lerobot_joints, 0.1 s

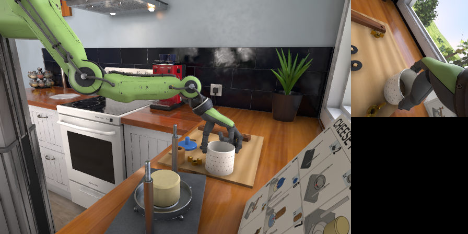R joints 26 15 63 -54 3, 621 -340 80, -4 -20 -98, 99 -16 0, 85, tips 15 -2 124, 24 98 125, 6 98 125, -10 40 65. Torso joints 940. Base. Camera 323 -895 373, 25 92 -29, 97 -26 1
{"j1.pos": 26.2, "j2.pos": 15.1, "j3.pos": 63.3, "j4.pos": -54.0, "j5.pos": 2.8, "grip.pos": 88, "thumb_x.pos": 15.3, "thumb_y.pos": -1.8, "thumb_z.pos": 124.1, "index_x.pos": 23.8, "index_y.pos": 98.0, "index_z.pos": 125.2, "middle_x.pos": 5.9, "middle_y.pos": 98.0, "middle_z.pos": 125.0, "ring_x.pos": -9.9, "ring_y.pos": 40.1, "ring_z.pos": 64.7, "t1.pos": 940.0, "forward.pos": 0.0, "left.pos": 0.0, "turn_left.pos": 0.0}

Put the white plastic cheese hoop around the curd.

{"j1.pos": 26.2, "j2.pos": 15.2, "j3.pos": 63.6, "j4.pos": -54.2, "j5.pos": 2.8, "grip.pos": 72, "thumb_x.pos": 15.4, "thumb_y.pos": 19.9, "thumb_z.pos": 124.0, "index_x.pos": 22.9, "index_y.pos": 88.8, "index_z.pos": 126.2, "middle_x.pos": 5.9, "middle_y.pos": 89.7, "middle_z.pos": 125.1, "ring_x.pos": -9.9, "ring_y.pos": 40.1, "ring_z.pos": 61.7, "t1.pos": 940.1, "forward.pos": 0.1, "left.pos": 0.0, "turn_left.pos": 0.0}
